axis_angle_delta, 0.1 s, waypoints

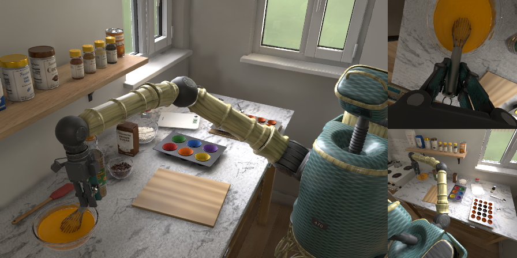R 836 -458 189, -7 11 -99, -82 -57 -1, 22. Base. Camera 1230 363 913, -62 -62 -48, -72 70 4

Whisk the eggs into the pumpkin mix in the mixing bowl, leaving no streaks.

position: 0.0 0.0 0.1; rotation: -0.59 -0.81 0.08 0.1; gripper: 0.0
base: 0.0 0.0 0.0
